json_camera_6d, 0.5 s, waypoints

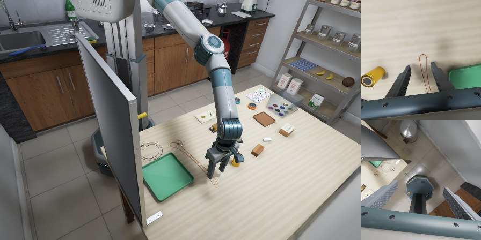R -475 -387 597, -8 74 67, -95 -26 18, 128. L 151 224 891, -7 74 67, -83 32 -45, 56. Camera 796, 7 -74 -67
{"right": {"position": [-0.475, -0.387, 0.597], "rotation": [-0.309, 0.620, -0.721, -0.948, -0.261, 0.182], "gripper": 0.128}, "left": {"position": [0.151, 0.224, 0.891], "rotation": [0.546, 0.589, -0.596, -0.835, 0.323, -0.446], "gripper": 0.056}}

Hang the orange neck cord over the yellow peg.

{"right": {"position": [-0.475, -0.387, 0.597], "rotation": [-0.309, 0.619, -0.722, -0.948, -0.260, 0.183], "gripper": 0.128}, "left": {"position": [0.151, 0.227, 0.893], "rotation": [0.553, 0.588, -0.590, -0.830, 0.328, -0.451], "gripper": 0.014}}
